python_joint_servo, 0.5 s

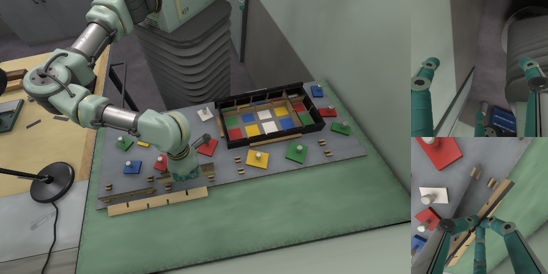R joints 88 70 -101 97 -122 91 -139, 461 -460 97, 4 -3 -100, 77 -64 5, 1, tips 0 -9 146, 2 6 145, -8 6 143. L joints 158 12 -131 131 -60 85 -41, 263 158 353, -12 39 -92, 4 -92 -39, 142, tips 0 82 147, 71 -41 147, -71 -41 147. Torso joints 384. Base. Camera 690 -552 679, -41 33 -85, 75 65 -11
right.servo_j([1.534, 1.219, -1.759, 1.691, -2.129, 1.581, -2.430])
right.gripper.move(0.001)
right.move_thumb(0.000, -0.009, 0.146)
right.move_index(0.002, 0.006, 0.145)
right.move_middle(-0.008, 0.006, 0.143)
left.servo_j([2.765, 0.216, -2.283, 2.291, -1.045, 1.489, -0.709])
left.gripper.move(0.142)
left.move_thumb(0.000, 0.082, 0.147)
left.move_index(0.071, -0.041, 0.147)
left.move_middle(-0.071, -0.041, 0.147)
torso.move(0.384)
base.move(0.000, 0.000, 0.000)

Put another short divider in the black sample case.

right.servo_j([1.579, 1.207, -1.758, 1.652, -2.092, 1.663, -2.506])
right.gripper.move(0.025)
right.move_thumb(0.000, 0.016, 0.129)
right.move_index(-0.022, -0.015, 0.120)
right.move_middle(0.017, -0.010, 0.122)
